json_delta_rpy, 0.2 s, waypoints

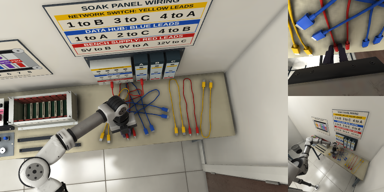R 631 -121 15, -40 -2 -92, 4 -100 0, 16. Base. Camera 491 -165 1189, 24 -6 -97, -25 -97 0

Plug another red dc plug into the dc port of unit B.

{"arm": {"position": {"x": 0.0, "y": 0.1, "z": 0.2}, "rotation": {"roll": 0.0, "pitch": 0.0, "yaw": -0.1}, "grip": 0.00}, "base": {"forward": -0.1, "left": 0.0, "turn_left": 0.0}}
